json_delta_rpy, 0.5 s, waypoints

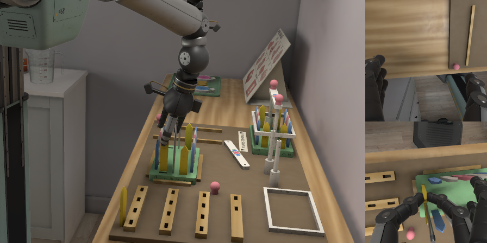R 481 -157 133, -27 5 -96, -14 99 9, 0, tips 0 -12 144, 23 78 145, 0 7 146, -23 78 145. L 407 426 228, 0 0 -100, 0 -100 0, 126, tips 0 76 145, 23 -74 147, 0 -74 147, -23 -74 147. Base. Camera 817 -1439 631, -21 92 -32, 97 24 7

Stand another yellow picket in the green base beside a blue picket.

{"right": {"position": {"x": 0.0, "y": 0.0, "z": -8.0}, "rotation": {"roll": 0.1, "pitch": -0.1, "yaw": 0.4}, "thumb": {"thumb_x": 0.0, "thumb_y": 13.0, "thumb_z": -6.4}, "index": {"index_x": 0.0, "index_y": 0.3, "index_z": -0.3}, "middle": {"middle_x": 0.0, "middle_y": -20.3, "middle_z": -11.3}, "ring": {"ring_x": 0.0, "ring_y": 0.5, "ring_z": 0.3}}, "left": {"position": {"x": 0.0, "y": -0.3, "z": 0.4}, "rotation": {"roll": -0.1, "pitch": 0.4, "yaw": 0.0}}, "base": {"forward": -0.6, "left": 0.3, "turn_left": 0.0}}
